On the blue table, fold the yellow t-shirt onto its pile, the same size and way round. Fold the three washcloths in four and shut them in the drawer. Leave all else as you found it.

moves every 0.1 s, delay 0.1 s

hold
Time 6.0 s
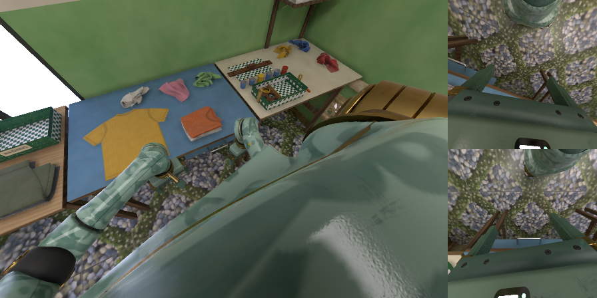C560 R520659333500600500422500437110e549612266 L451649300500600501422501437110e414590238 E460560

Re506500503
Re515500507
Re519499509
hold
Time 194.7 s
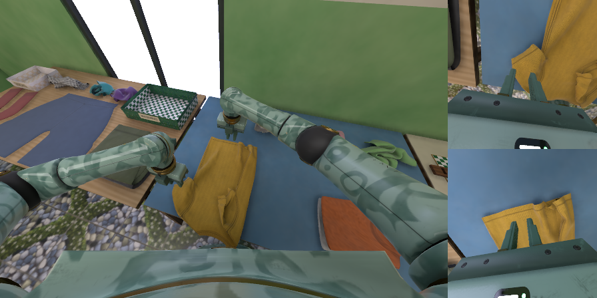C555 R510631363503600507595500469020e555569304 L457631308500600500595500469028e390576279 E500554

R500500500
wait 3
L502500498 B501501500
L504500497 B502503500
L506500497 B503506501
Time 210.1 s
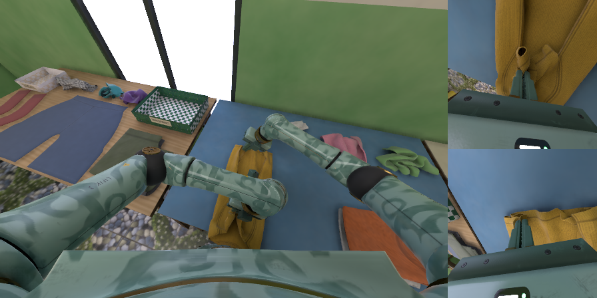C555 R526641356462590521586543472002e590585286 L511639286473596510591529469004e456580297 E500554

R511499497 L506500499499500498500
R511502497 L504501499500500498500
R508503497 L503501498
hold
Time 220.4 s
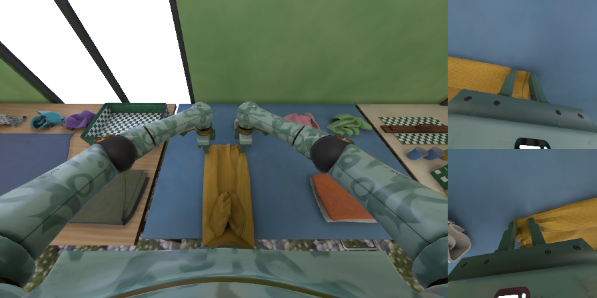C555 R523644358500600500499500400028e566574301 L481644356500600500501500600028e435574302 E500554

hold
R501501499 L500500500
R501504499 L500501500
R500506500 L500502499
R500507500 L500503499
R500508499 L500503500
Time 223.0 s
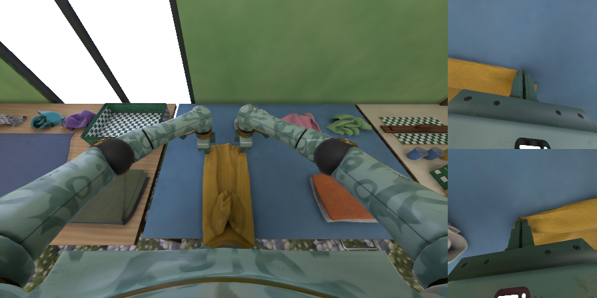C555 R523645356500600501499501400003e569576300 L481645353501600501502499600003e432576301 E500554

hold
R501507497
hold
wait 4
R501501496 L500497498
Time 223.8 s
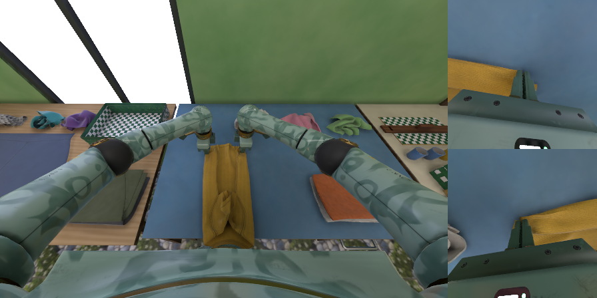C555 R523645355500600501499501400003e569576300 L481645353501600501502499600003e432576301 E500554

R501494495 L500489497500499501500
R501483495 L500479497501499501500
R501473494501500500500 L499472495502500501500
R500471491502500500500 L500471492502500500500
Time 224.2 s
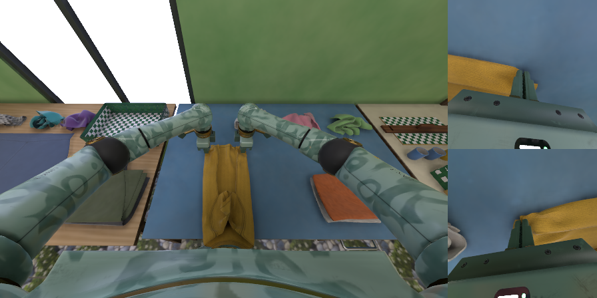C555 R523641353500600501499501400003e572575300 L481641351500600501501499600003e429574301 E500554

R500471490503500500500 L500472491503500500500
R500472488503500500500 L501474489504500500500
R501473486504500500500 L501475488504500500500
R501474484504500500500 L501476485504500500500
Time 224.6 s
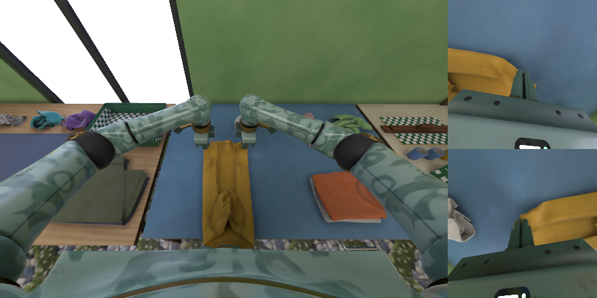C555 R523628349500600506499506400003e580571300 L481628348500600507501493600003e422570302 E500554

R500476482504500500500 L500476483504500500500
R500478479504500499500 L500478481504500500500
R500481479504500499500 L501481480504500500500
R500486483503500500500 L501486484503500500500
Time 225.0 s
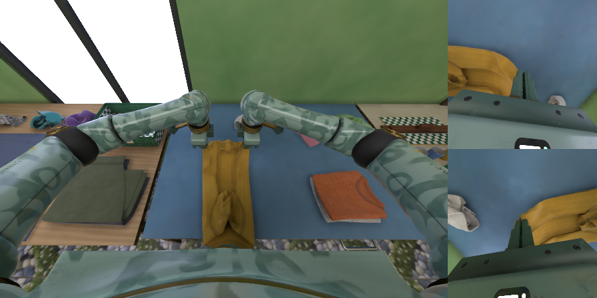C555 R523618342500599513499513401003e587567300 L481618341500599514501486599003e416566302 E500554

R500492488 L500492489502500500500
R501497494500500500500 L500497494
R500499498
hold
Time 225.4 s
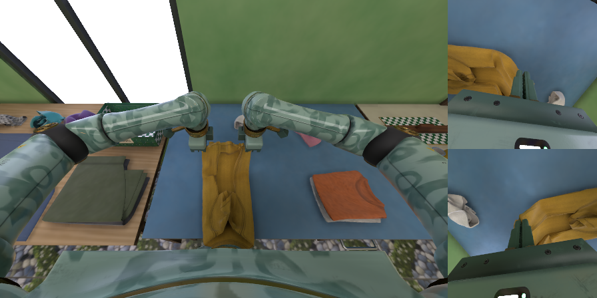C555 R523614337500599517499517401003e590565299 L481614336500598518501482598003e413564302 E500554

hold
hold
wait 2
B497500499
B487499499
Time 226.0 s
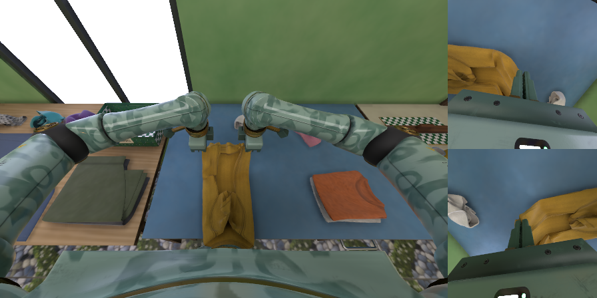C555 R523614337500599516499516401003e590565300 L482614336500598517501483598003e413564302 E500554

B473499500
R500497496501500500500 B460498500
B451497500
B444497500
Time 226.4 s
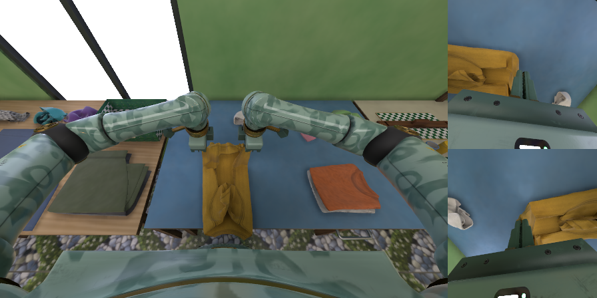C555 R523614336500599516499516401003e590565299 L482614335500599517501483599003e413564301 E500554

B441497500
R500500499 B442497500
B447497499
B455498499
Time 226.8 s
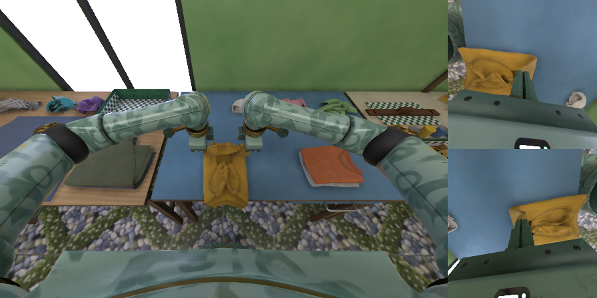C555 R523614337500599517499517401003e590565300 L482614336500598517501483598003e413564302 E500554

B466498500
B480499500
hold
hold
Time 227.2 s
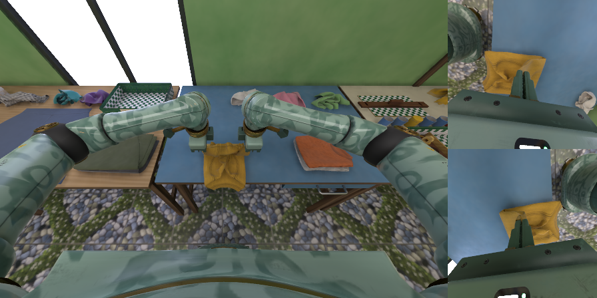C554 R523614337500599517499517401003e590565301 L482614336500598518501482598003e413564303 E500554

hold
hold
hold
hold
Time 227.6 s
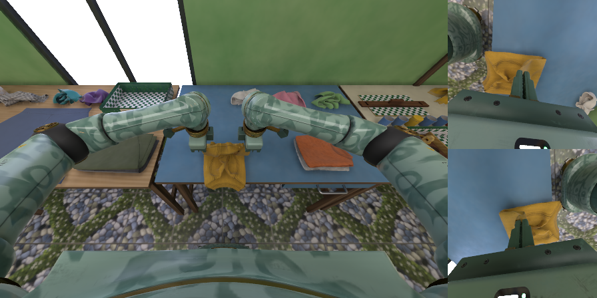C555 R523614337500599517499517401003e590565300 L482614336500598517501483598003e413564302 E500554

hold
hold
hold
R500503496502500500500 L500503497502500500500
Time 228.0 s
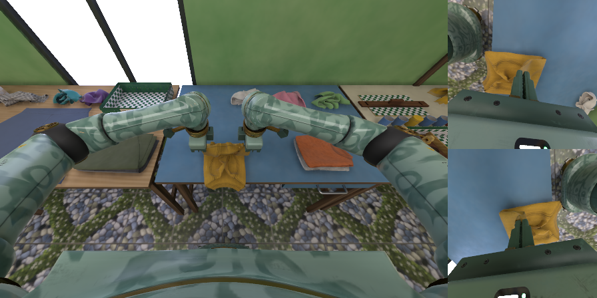C555 R523614337500599517499517401003e590565299 L482614336500599517501483599003e413564302 E500554

R500508492504500500500 L500508494504500500500
R501513487507500500500 L500513490506500500500
R501516485509500500500 L500516487508500500500
R500518485509500500500 L500518487509500500500
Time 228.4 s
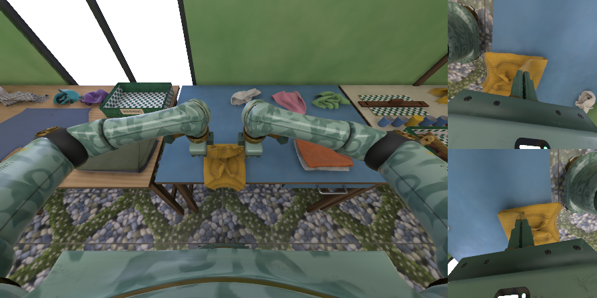C555 R524617334501597523499523403003e592568297 L482617333500597522501478597003e412567300 E500554

R500519485509500500500 L500519488509500500500
R501520486509500500500 L500520489509500500500
R501520487509499500500 L501520489509500500500
R500520487509499500500 L501521489509500500500
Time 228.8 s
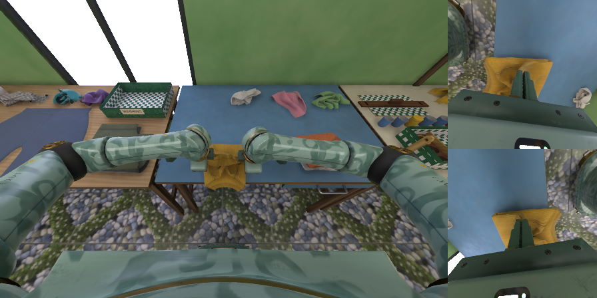C555 R524626328501593536499536407003e594575292 L482626328500594535501465594003e410574296 E500554

R500519488508500500500 L500520490509500500500
R500515492506500500500 L500515492507501500500
R500510495504500501500 L500509495504501500500
R500504497 L500504498502500500500
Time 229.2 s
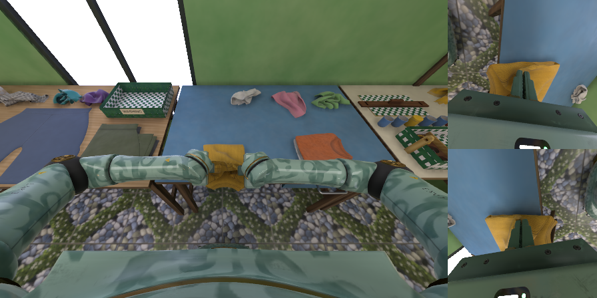C555 R524634323501589546500546411003e595581287 L482634324501588547501453588003e410580291 E500554

hold
hold
hold
hold
R498504498 L499504498
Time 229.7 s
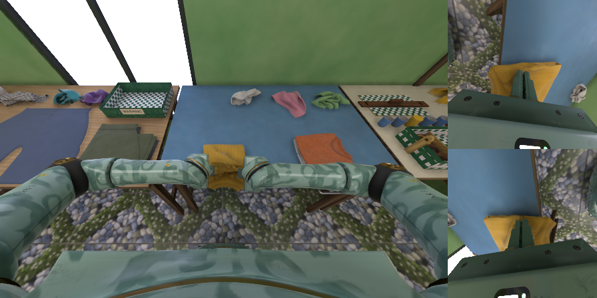C555 R524635322500588548499548412003e595582286 L482635324501588548501452588003e410581290 E500554

R496507496 L497507495
R496507495 L498508493
R498506495500500499510 L500506494500500500509
R500505494 L500504495499500500500
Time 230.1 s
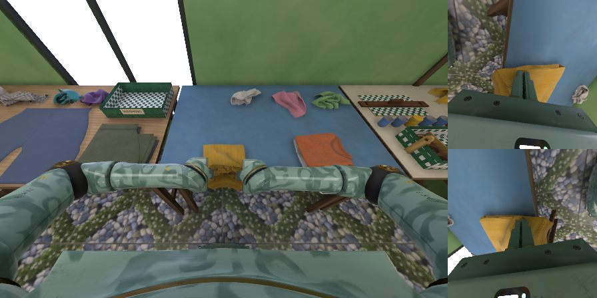C555 R522638321500588548499548412004e594583285 L481638322501588548501452588003e409582289 E500554

R501503494498500500511 L500503495498500500516
R500501493496500500500 L500502493496500500500
R500501492495500500500 L500501492495500500500
R500500490494500500500 L500500490494500500500
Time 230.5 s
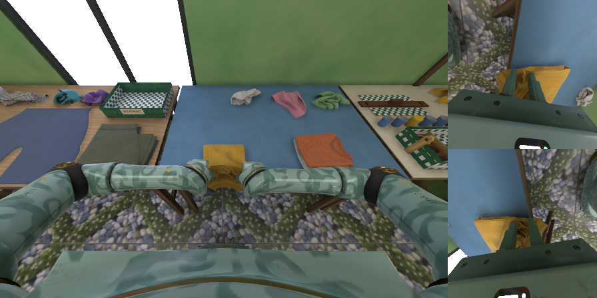C555 R522639318501590544499544410024e594584285 L481640319501590544501456590024e409583288 E500554

R500500488493500500500 L500500487493500500500
R500501486493500500500 L500501486493500500500
R500502485493500500500 L500502485493500500500
R500502484494500500500 L500502484494500500500
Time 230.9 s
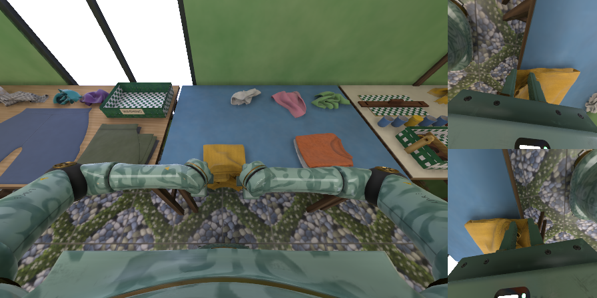C555 R522640313500594535499535406024e594584285 L481640314501594535501465594024e409583288 E500554

R500501484496500500500 L500502484496500500500
R500501484498500500500 L500502484
R500501484499500500503 L500501484
R500500484502500500500 L500499484502500500500
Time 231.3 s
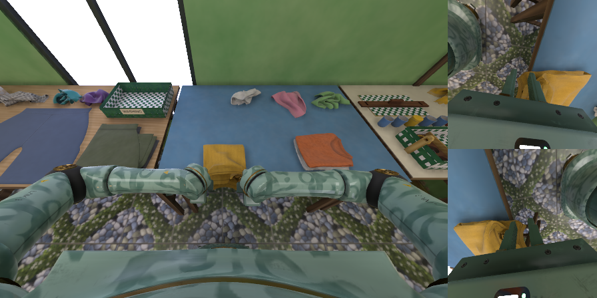C555 R522641306500595530499530405025e594585284 L481641307501595530501470595024e408584287 E500554

R500498484505500500504 L500498484504500500506
R500495484507500500500 L500496484507500501500
R500494486508500500500 L500494486509500501500
R500496492506500500500 L500496492506500500500
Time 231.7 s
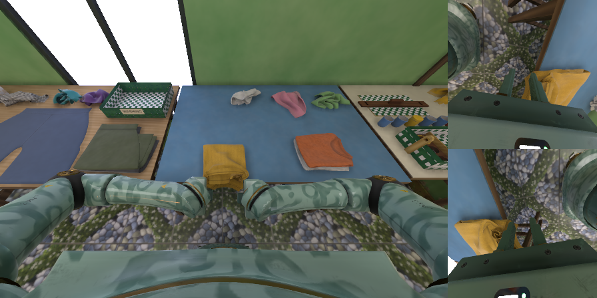C555 R522640299500593537499537407031e595588281 L481640300500593538501462593030e408587285 E500554

hold
L500500500
hold
hold
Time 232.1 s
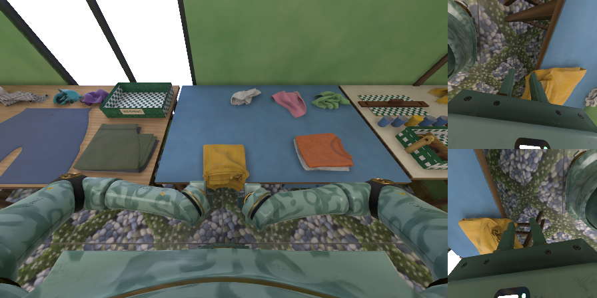C555 R522639298500591541499541409031e595589279 L481639299500591541501459591030e409588283 E500554

hold
hold
R499500500
hold
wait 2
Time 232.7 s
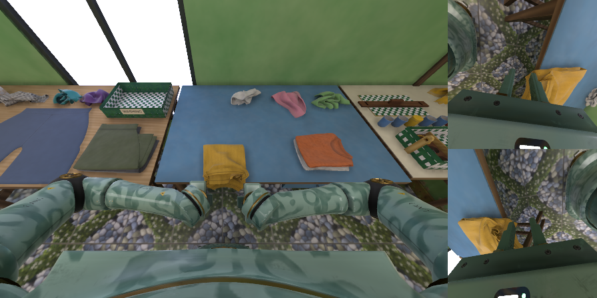C555 R522639298500591541499541409031e594589279 L481639299500591541501459591030e409588283 E500554

R500494503 L501494503
R499487507499500500494 L502488507499500500494
R498482514496500500500 L503483512496500500500
R497480519494500500500 L504481517494500500500
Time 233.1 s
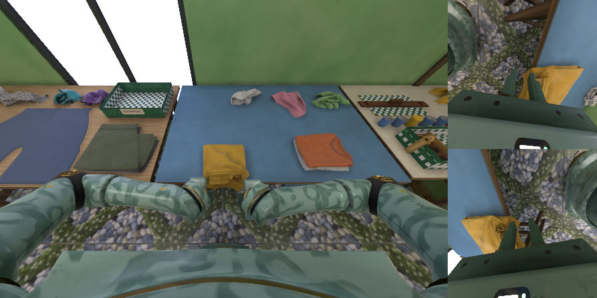C555 R522636300500592539499539408025e594588281 L482636301500592540501460592024e409587285 E500554

R496484525492500500500 L506485523492500499500
R495489528490500501500 L507490526490500498500
R495493529488500503500 L507493527488500497500
R495496529487499504496 L507495528487500497496
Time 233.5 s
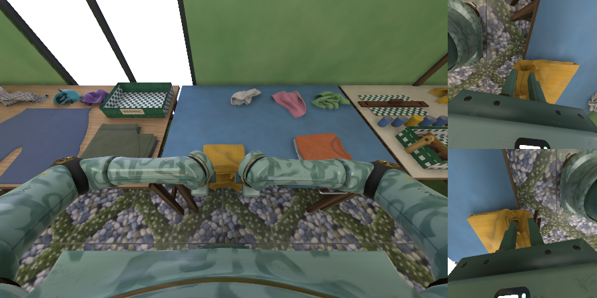C555 R520629311499596526499526404025e593582288 L484630311502596527501473596024e411581291 E500554

R495501528488499504500 L508500527487500496500
R495505526489500504500 L507505524488501496500
R496506520492500503500 L505506518492501497500
R498505511495500502500 L503505510495500498500
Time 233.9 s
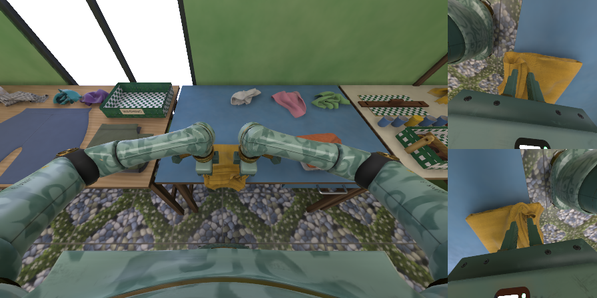C555 R518630323493599508499508400021e590579292 L488631322507599508501492600020e414578295 E500554

R499503504 L501503504
hold
hold
hold
hold
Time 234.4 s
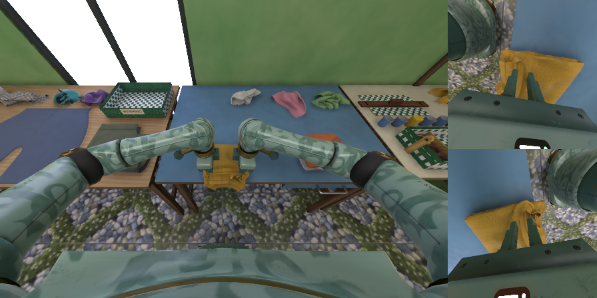C555 R517632325492600505499505400021e588579292 L488632324508600505501495600020e416578295 E500554

hold
hold
L500500499
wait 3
R499509502 L500509500
R498517503 L501518501
R498517502 L501518501
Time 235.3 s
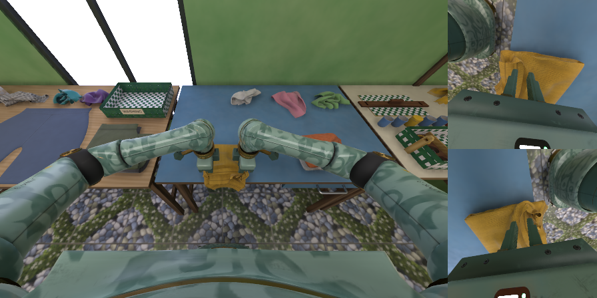C555 R517633326492600505499505400021e588580292 L488634324508600505501495600020e416579295 E500554

R499512501 L500513500
R500508500 L500508499
R500504499500500500493 L500504499500500500494
hold
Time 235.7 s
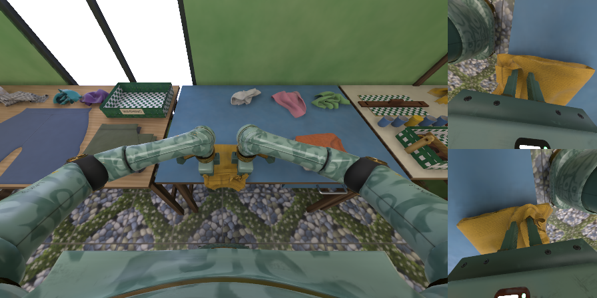C555 R517639326492600505499505400021e586582291 L488640325508600505501495600020e417582293 E500554

R500499498500500500497 L500499498500500500491
R500498497
R500498497500500500497 L500499498500500500497
L500498498
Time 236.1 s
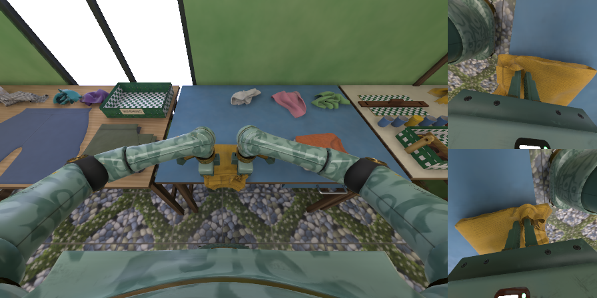C555 R517639325492600505499505400011e586582291 L488640324508600505501495600009e417582293 E500554

R500499498500500500495 L500498497
R500498497
R500498497 L500499498
hold
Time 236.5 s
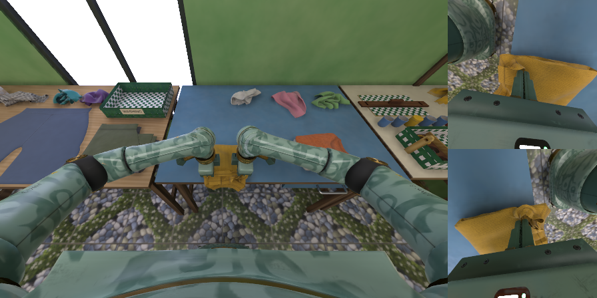C555 R517639325492600505499505400003e587582290 L488640323508600505501495600001e417582293 E500554

L500499499500500500495
hold
hold
hold
L500496500
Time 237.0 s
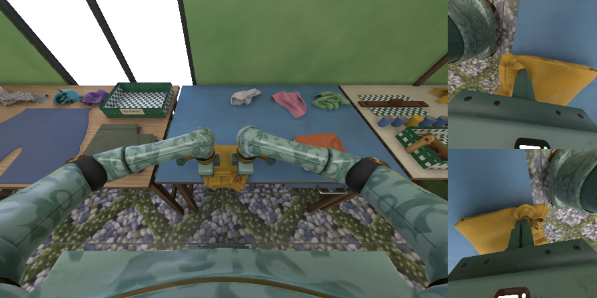C555 R517639324492600505499505400003e587582290 L488640323508600505501495600000e417582293 E500554

L501492500500500500524
L502493501499500501500
L502497502498500502500
L501502502497500502500
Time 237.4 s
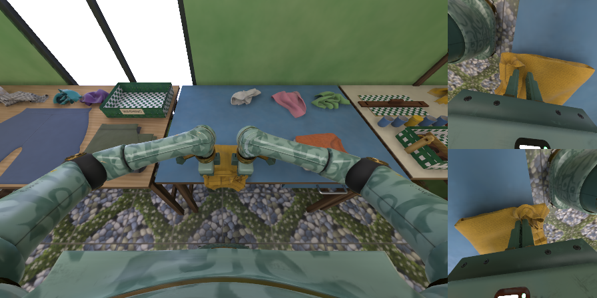C555 R517639324492600505499505400003e587582290 L489638323507600504501496600024e417581294 E500554

L501506500497500501500
L500510499498500501500
L500511499
L500507500
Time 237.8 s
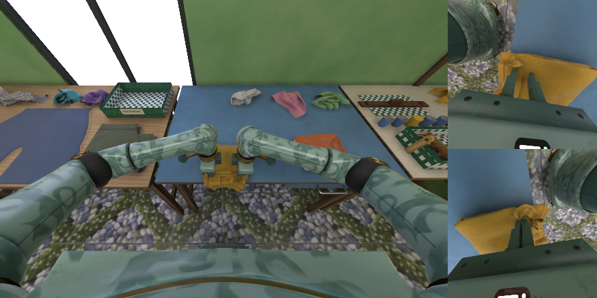C555 R517639324492600505499505400003e587582290 L489640324505600500501500600024e420581295 E500554

hold
hold
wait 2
L500501499
hold
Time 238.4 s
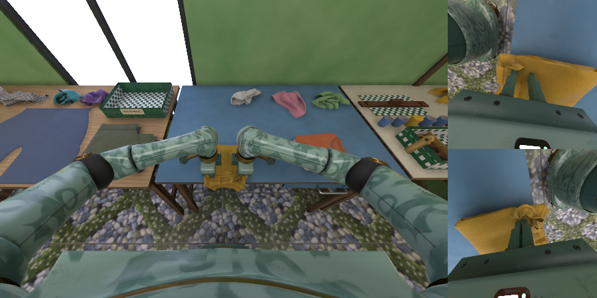C555 R517639324492600505499505400003e587582290 L489642324505600500501500600024e420582294 E500554

hold
L500500500
L500501500
hold
L500501499
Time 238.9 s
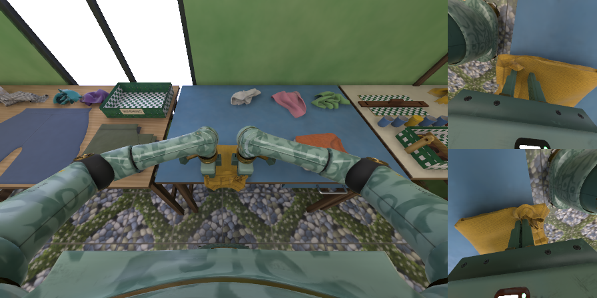C555 R517639324492600505499505400003e587582290 L489643324505600500501500600024e420582294 E500554

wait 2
L500501499500500500495
hold
L500501498500500500490
L500500498
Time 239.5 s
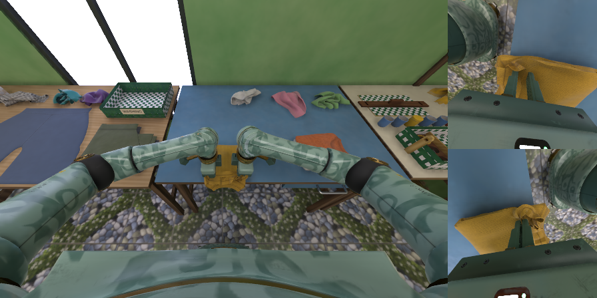C555 R517639324492600505499505400003e587582290 L489643323505600500501500600019e420582294 E500554

L500501498500500500497
L500501498
L500501497500500500497
hold
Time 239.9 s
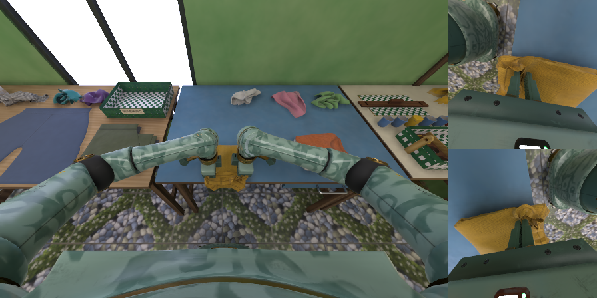C555 R517639324492600505499505400003e587582290 L489643323505600500501500600011e420583293 E500554

L500500498500500500497
L500501497
L500501497
L500501497
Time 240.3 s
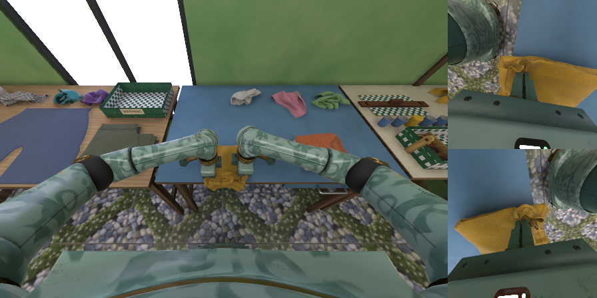C555 R517639324492600505499505400003e587582290 L489643322505600500501500600003e420583293 E500554

hold
L500501498500500500490
L500501499
hold
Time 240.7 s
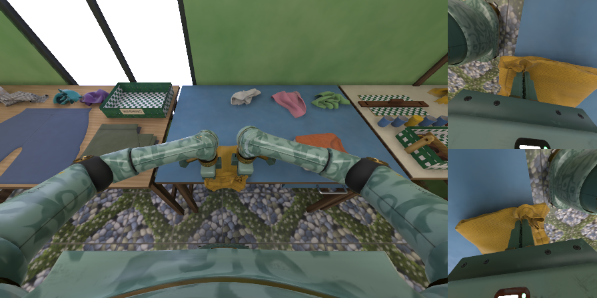C555 R517639324492600505499505400003e587582290 L489644321505600501501499600003e420583293 E500554

hold
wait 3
R500497499501500500500 L499497499501500500500
R500494499503500500500 L499493499504500499500
R500491498506500500500 L499487499507500498500
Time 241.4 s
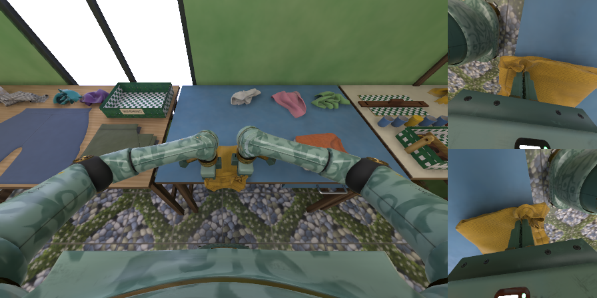C555 R517638324492600506499505400003e587582290 L489643321505600501501499600003e419583293 E500554

R500490496508500500500 L499484498510500498500
R500492493511500500500 L499486497513500499500
R501495491513501500500 L499491495516499499500
R501498489515501500500 L500495492517499500500
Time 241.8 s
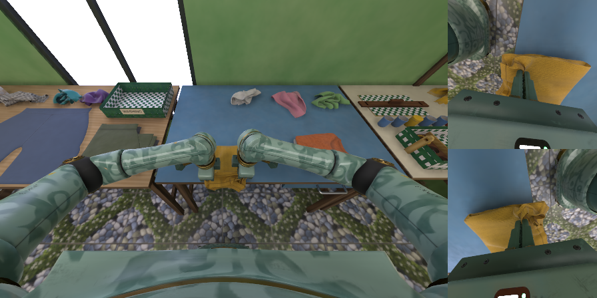C555 R517635323492598518499518402003e590582289 L489637320508598516501484599003e415582292 E500554

R500500487517501500500 L500498490517500500500
R500501486517501500500 L500499490517500500500
R500502487517500500500 L499501490516499500500
R500506488516500500500 L499504490515499500500
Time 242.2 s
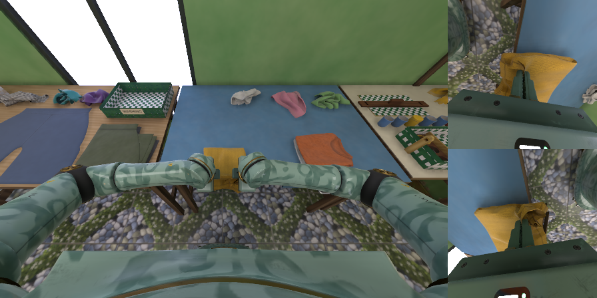C555 R517634317493591541497541409003e593587283 L488636317508591540499460591003e412586287 E500554

R500509489514501500500 L500507490514500500500
R500507492510501500500 L501506493511500500500
R500505495506500500500 L501504495507500500500
R500503498503500500500
